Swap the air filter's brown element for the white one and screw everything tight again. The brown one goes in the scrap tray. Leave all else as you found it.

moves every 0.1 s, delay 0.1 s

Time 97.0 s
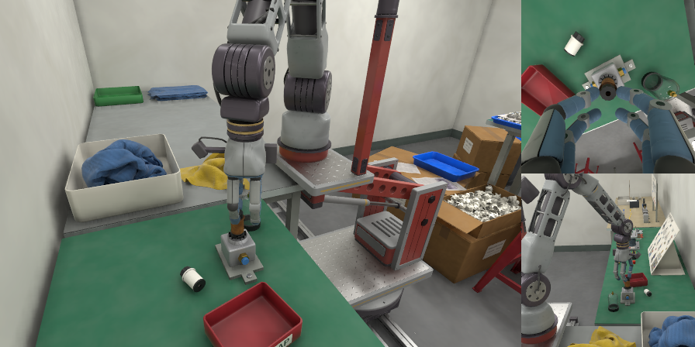C527 R497580364500600500511500599021t519482646i518519646m482517647r482482647e521453430

Rt499500500i500499500m500499500r500501500
Rt500511495i500484494m500484493r500515493
R500500503500484500500t500520490i500472486m500473485r500527486
R500500506500460500500t500521490i500471485m500473485r500527485
R498500509500444500500i500472486m500481490r500519490
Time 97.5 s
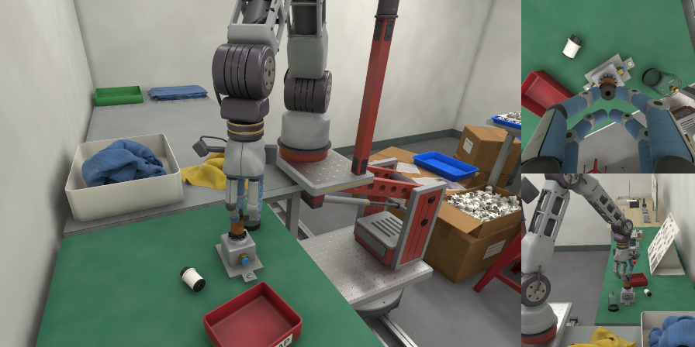C527 R497580365500600500496500600016t519484646i518516646m482505642r482494642e521453430

R496500509500440500500t500519491i500473487m500483491r500517491
R495499508500439499500t500519492i500474488r500516492
R493499506500438499500t500518492i500475488m500484491
R492500504500438500500m500484492r500515492
R491500503500439500500i500476489m500485493r500515493
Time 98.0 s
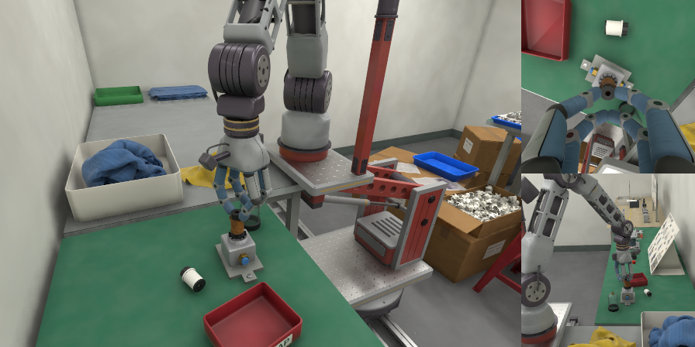C527 R494580369501600500414500552016t519484646i518516646m482505642r482494642e520452432

R490499501500439500500t500517493m500486493r500514493
R490500498500438500500i500477490
R491500496500438500500t500516493i500478490r500513493
R492499495500438500500i500479491m500487494r500512494
R494499493500439500500t499515494i500480491m500488494
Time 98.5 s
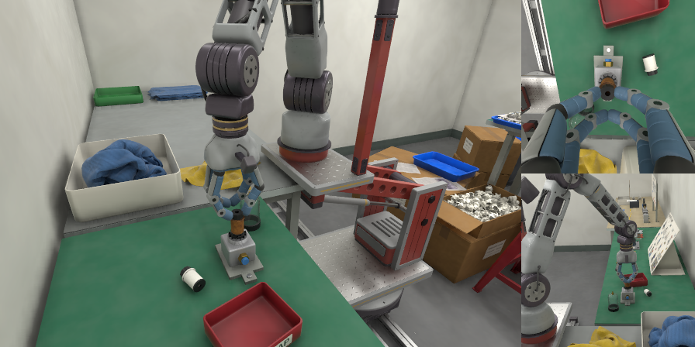C527 R489580368500600500423500436016t519484646i518516646m482505643r482494643e517453431

R495500491500439499500i500480492r500511495
R497500491500438499500m500489494
R499499490500438500500i500481492
R502499490500438500500
R504500491500439500500t500514494i500482492m500490495r500510495
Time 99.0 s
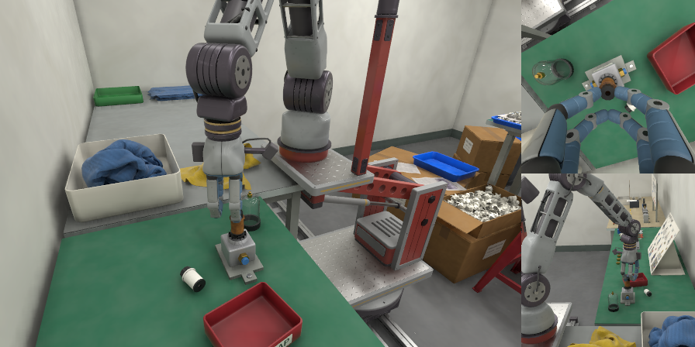C527 R488580364500600501524501403016t518484646i518516646m482505643r482494643e516455428

R505500492499439499500t500513495i500482493m500491496r500509496
R507499493500438499500i500483493
R508500495500438500500
R509500497500439500500m500492496r500508496
R509499500500439500500t500512495i499484493
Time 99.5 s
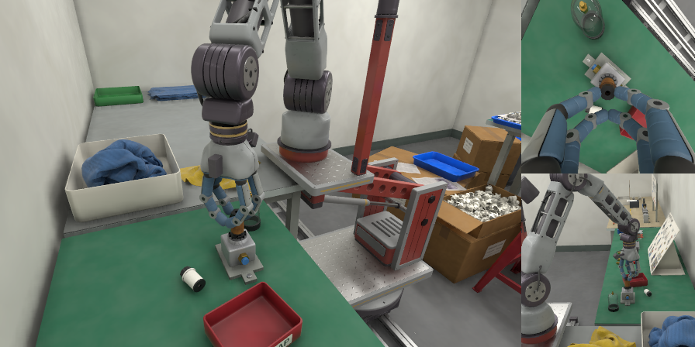C527 R491580360500600500595500469016t518484646i518516646m482505643r482494643e517455427

R510500502500438499500t500511496i499485494m500493497r500507497
R509500504500438499500t500505498i500492497m500497498r500503498
R508500505500439500500t499500500i500499500m500499500r500501500
R506499505500454500500t500499500i500501500m500501500r500499500
R502500503500478500500
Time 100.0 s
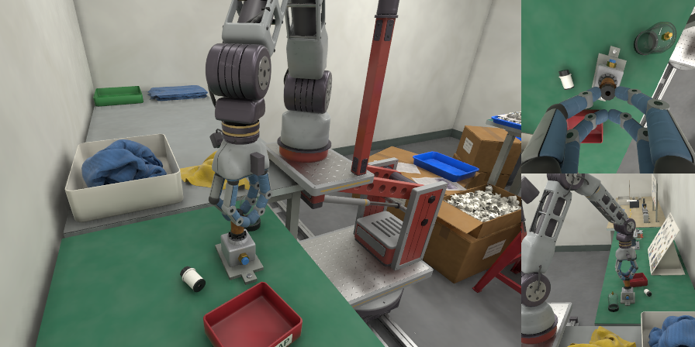C527 R496580362500600500562500578019t518483647i518517646m482506644r482493643e520454429

Rt500500499i500501500m500501500r500499500
R500500500t500499500i500501500m500501500r500499500
Rt500495500i500505500m500506501r500494501
Rt500494500i500505500m500511502r500490502
Rt500496500i500504500m500512502r500489502
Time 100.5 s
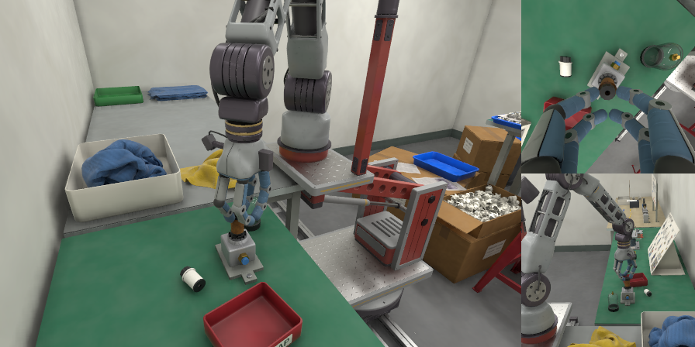C527 R496580362500600500554500584028t518478647i518522646m482512645r482488644e520454429

Rt500499500i500501500m500509502r500491502
R498500498500516500500t500502500i500499500m500506501
R495500495500540500500r500497501
R493501494500556500500t500501500
R492501496500560500500
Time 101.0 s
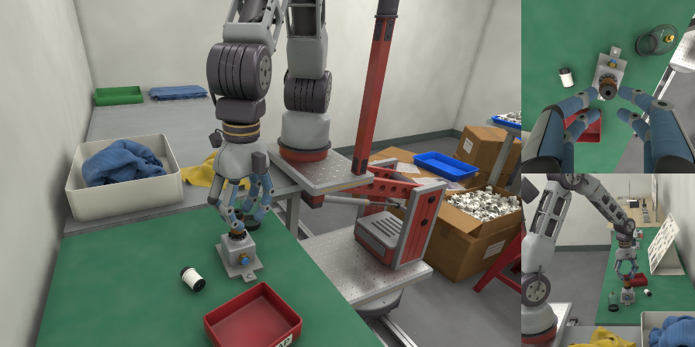C527 R494580361500600500587500549028t518478647i518522646m482521646r482479646e519454427

R491500498500561500500r500499500
R490500500500562500500
R491500502500562500500
R492500504500561500500
R493500506500561500500
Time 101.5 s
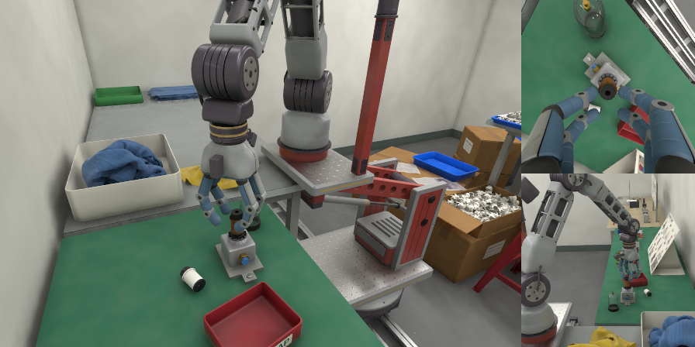C527 R490580361500600500582500443028t518478647i518522646m482522646r482478647e517455427

R494500508500561500500
R496500509501562501500
R498500509501562501500
R500500509500561500500
R502500510500561500500
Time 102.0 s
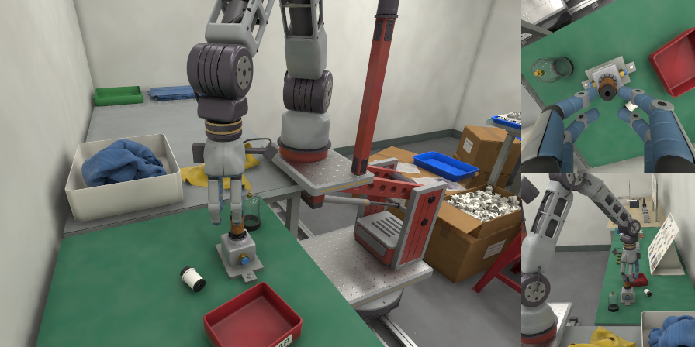C527 R488580365500600500495500400028t518478647i518522646m482522646r482478647e516454429

R504500509500562500500
R506500507500562501500
R507500505500561501500
R509500504500561500500
R509500502500561500500
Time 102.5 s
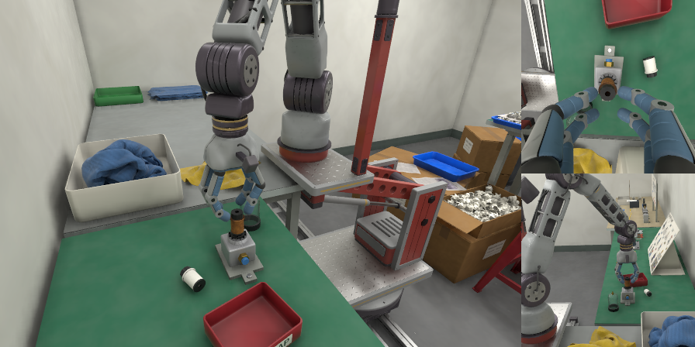C527 R491580369500600500404500471028t518478647i518522646m482522646r482478647e518452432

R509500500500562500500
R509500498500562500500
R509499496500561500500
R508500494500561500500
R506500492500562501500
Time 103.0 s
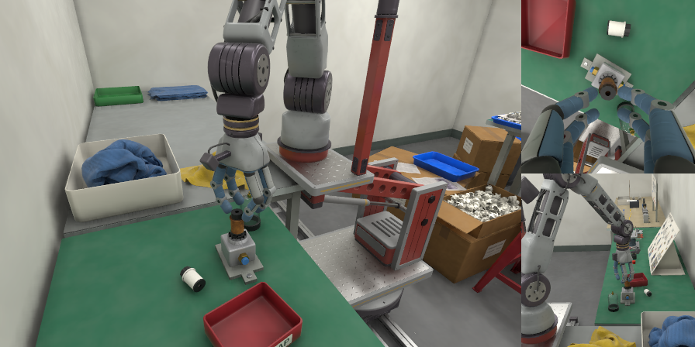C527 R495580368500600500425500566028t518478647i518522646m482522646r482478647e520452432

R504500491500562501500t500504500i500497500m500497500r500504500
R502500491500561500500t500505500i500495500m500496500r500505500
R500500494500546500500t500505500m500496500
R500500497500522500500t500505500i500495500m500496500r500505500
Rt500501500i500495500m500496500r500504500
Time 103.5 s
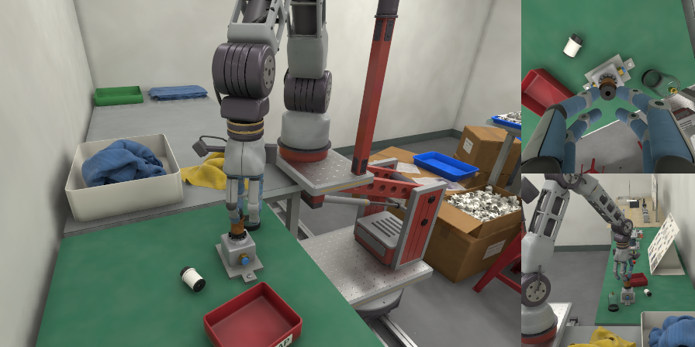C527 R497580364500600500513500599020t518482647i518518647m482518646r482483647e521453430

Rt500512495i500483493m500484494r500517493
Rt500522489i500469484m500471485r500529484
R500500502500484500500t500524488i500468482m500472484r500528484
R499500506500460500500t500522490i500470485m500482490r500518491
R498500509500444500500t500520492i500472487m500484493r500515493
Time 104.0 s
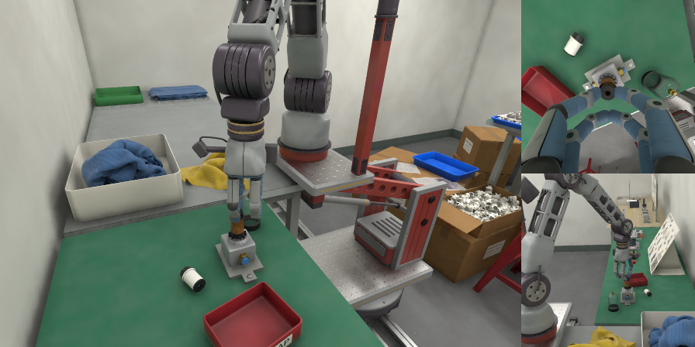C527 R497580365500600500486500599016t518484646i518516646m482506642r482496642e521453431

R496500509500440500500t500519492i500474488m500486493r500514494
R494500508500439499500t500518493i500475489m500487494r500513494
R493500506500438499500t500517493i500478490m500489495r500511495
R492500504500438500500t500515494i500480492m500491496r500508496
R491500503500438500500t500513495i500482493m500493497r500507497
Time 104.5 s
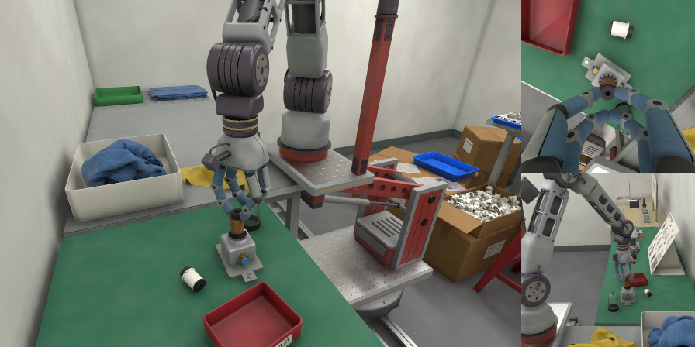C527 R494580369500600500405500531016t518484647i518516646m482506643r482495643e519452433

R490500500500439500500t500512496i500484494m500494498r500505498
R490500498500439500500t500511496i500485494m500496498r500504498
R491500496500438500500t500511496i500486495r500503499
R492500495500438500500t500510496i500488496m500498499r500502499
R494500493500439500500t500509496i500489496m500499499r500501499
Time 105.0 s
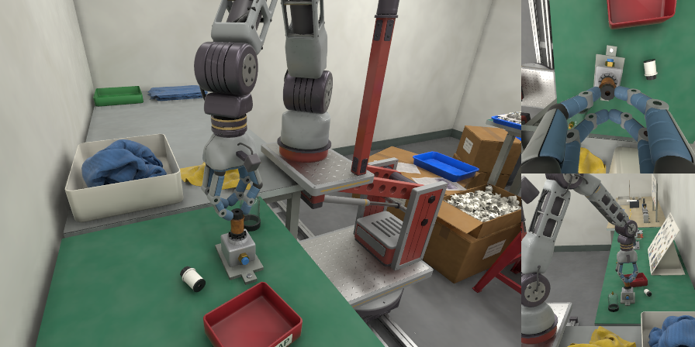C527 R489580368500600500431500428017t519484647i518516647m482507643r482494643e517453432

R495500491500439500500t500509497r500501500
R497500490500438500500
R500500490500438499500t500510496i500487495m500497499r500503499
R502500491500438499500t500511496m500496499
R504500491500439500500m500497499
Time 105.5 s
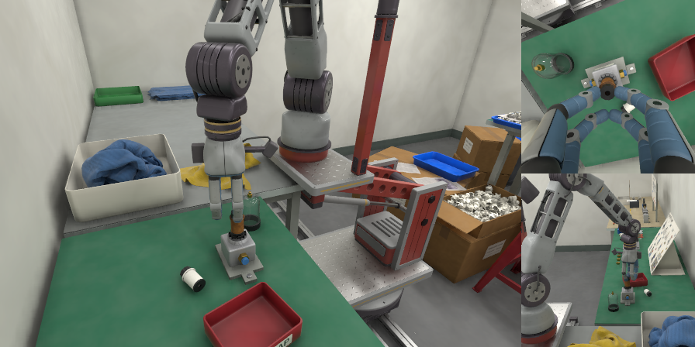C527 R488580363500600500535500406017t519484647i518516647m482507643r482494643e516455428

R506500492500439500500r500502499
R507500494500438500500
R508500496500438500500t500509497i500488496m500498499
R509500497500439499500
R510500499500439499500i500489496r500501499
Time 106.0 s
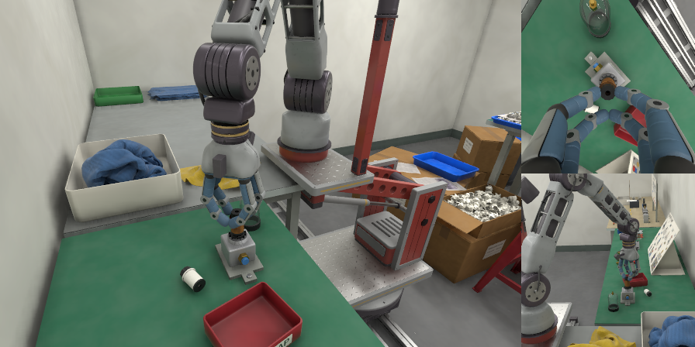C527 R492580360500600500600500491017t519484647i518517647m482507643r482494643e518455427

R510500502500438500500m500499499
R509499504499438500500t500504499i500495499m500499500r500501500
R508500506500439499500t499500500i500499500m500500501r500501500
R505500505500454499500t500499500i500501500m500501500r500499500
R502500502500478500500
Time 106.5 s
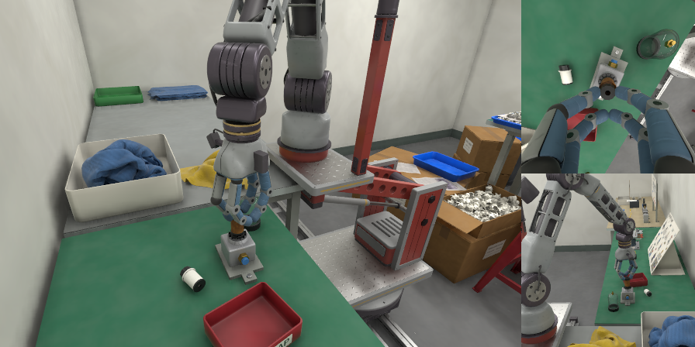C527 R496580362500600500558500582020t519482647i518518647m482508644r482493644e520454429

Rt500499500i500501500m500501500r500499500
R500500500t500499499i500501499m500502500r500498500
Rt500495500i500505500m500507501r500493501
Rm500510502r500489502
Rt500497500m500510502r500489502
Ri500501500m500508502r500492502
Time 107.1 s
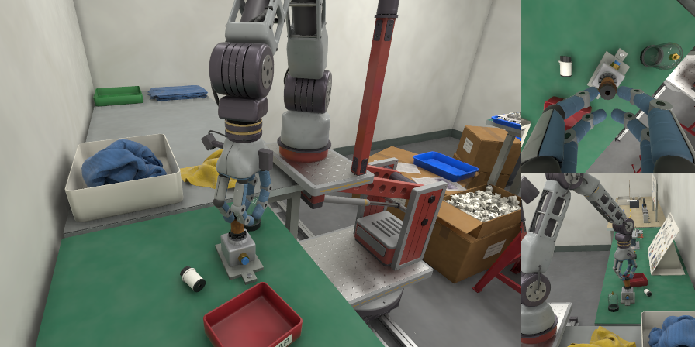C527 R496580362500600500554500584029t519477647i518522647m482515645r482485645e520454429

R498501498500514500500t500501499i500499499r500495501
R496501496500535500500i500499500r500497501
R494501495500549500500i500499500
R493500496500553500500
R492500498500554500500m500501500
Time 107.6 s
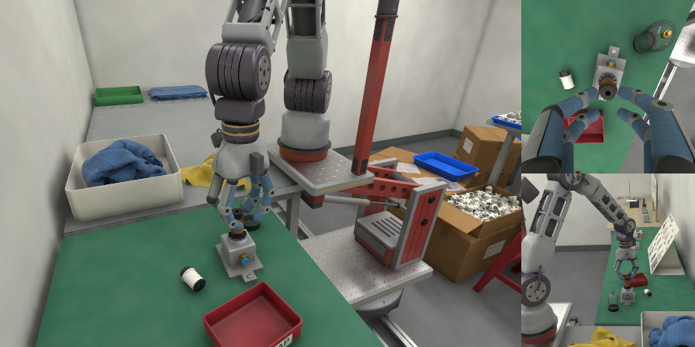C527 R494580361500600500589500546028t519478646i518522647m482521646r482479646e519455427

R492500499500554500500
R492500501500554500500
R492500502501554500500
R492500504501554500500
R493500505500554501500
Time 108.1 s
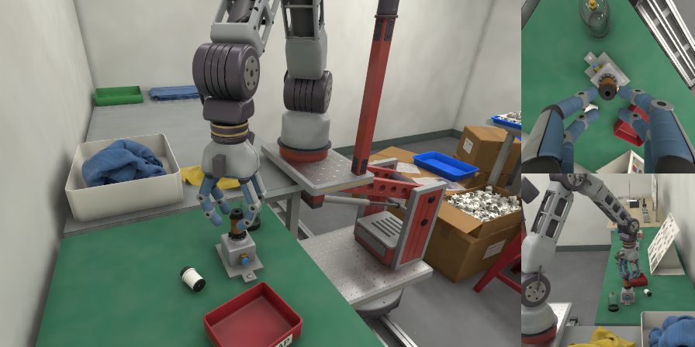C527 R490580361500600500587500451028t519478646i518522647m482522646r482479646e517455427

R495500506500554501500
R496500507500554500500
R498500508500554500500
R499500509500554500500i500499500
R501500509500554500500t500503500i500496500m500497500r500503500
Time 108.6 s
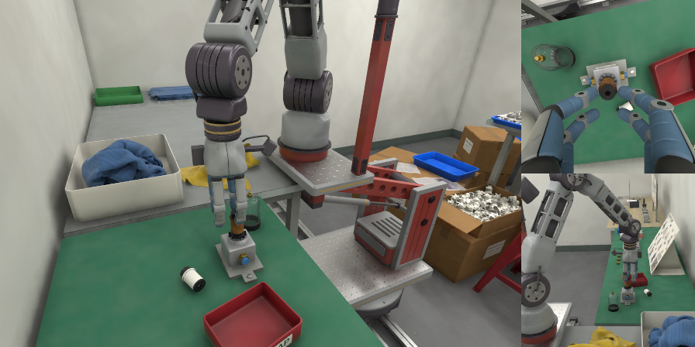C527 R488580364500600500507500400028t519478646i518522647m482522646r482479646e516454430

R502500508500554500500t500504500i500495500m500496500r500505500
R503500505500541501500i500495500m500496500
R501500502500520500500t500504500i500495500m500496500r500505500
Rt500499500i500499500m500496500
Rt500506498i500489496m500491497r500509497
